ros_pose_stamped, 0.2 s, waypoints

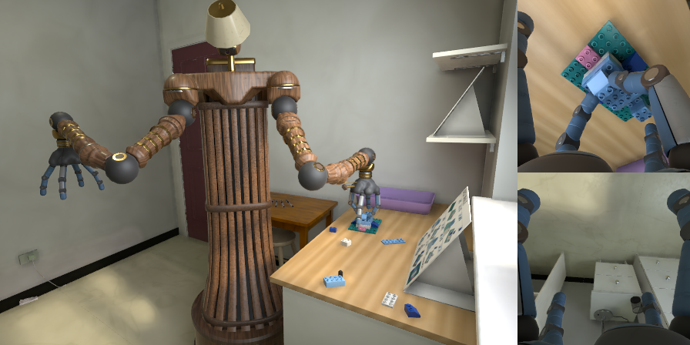R 230 -701 286, 0 0 -100, 98 17 0, 195, tips 0 -110 179, 109 0 179, 0 109 179, -109 0 179. L 198 603 76, 0 0 -100, -59 -81 0, 25, tips 0 22 178, 116 0 177, 0 -22 178, -119 0 176. Base. Camera 1487 -11 566, -98 8 -20, 9 100 -4
right_pose: {position: {x: 0.2299, y: -0.7010, z: 0.2863}, orientation: {x: -0.643, y: -0.766, z: 0.000, w: 0.000}}
right_gripper: {position: 0.1954}
right_thumb: {thumb_x: 0.0000, thumb_y: -0.1096, thumb_z: 0.1789}
right_index: {index_x: 0.1094, index_y: 0.0000, index_z: 0.1790}
right_middle: {middle_x: 0.0000, middle_y: 0.1094, middle_z: 0.1790}
right_ring: {ring_x: -0.1094, ring_y: 0.0000, ring_z: 0.1790}
left_pose: {position: {x: 0.1984, y: 0.6028, z: 0.0757}, orientation: {x: 0.951, y: -0.309, z: -0.001, w: 0.001}}
left_gripper: {position: 0.0248}
left_thumb: {thumb_x: 0.0000, thumb_y: 0.0220, thumb_z: 0.1777}
left_index: {index_x: 0.1160, index_y: 0.0000, index_z: 0.1772}
left_middle: {middle_x: 0.0000, middle_y: -0.0224, middle_z: 0.1776}
left_ring: {ring_x: -0.1185, ring_y: 0.0000, ring_z: 0.1763}
base: {forward: 0.0000, left: 0.0000, turn_left: 0.000}

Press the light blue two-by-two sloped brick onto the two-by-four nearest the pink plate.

right_pose: {position: {x: 0.2300, y: -0.7008, z: 0.2862}, orientation: {x: -0.643, y: -0.766, z: 0.000, w: 0.000}}
left_pose: {position: {x: 0.1981, y: 0.6037, z: 0.0753}, orientation: {x: 0.950, y: -0.311, z: -0.001, w: 0.001}}
left_gripper: {position: 0.0096}
left_thumb: {thumb_x: 0.0000, thumb_y: 0.0001, thumb_z: 0.1647}
left_index: {index_x: 0.1157, index_y: 0.0000, index_z: 0.1773}
left_middle: {middle_x: 0.0000, middle_y: 0.0096, middle_z: 0.1569}
left_ring: {ring_x: -0.1182, ring_y: 0.0000, ring_z: 0.1765}
base: {forward: 0.0001, left: -0.0001, turn_left: 0.000}
